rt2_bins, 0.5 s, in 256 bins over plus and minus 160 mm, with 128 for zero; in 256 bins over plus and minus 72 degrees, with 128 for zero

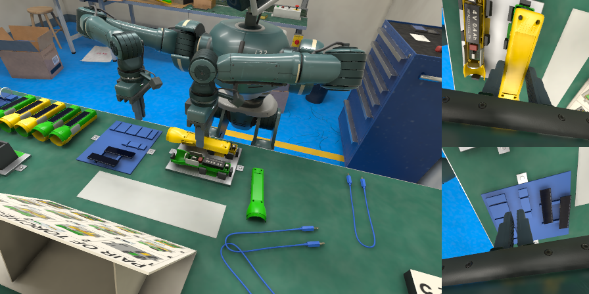R 370 -247 128, 1 0 -100, 100 0 1, 7. L 411 -26 132, 1 0 -100, 100 0 1, 35. Base. Camera 895 145 571, -72 -17 -67, -29 96 6

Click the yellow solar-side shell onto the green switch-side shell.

0 128 128 128 128 128 128 235 129 135 91 129 128 130 181 128 128 128
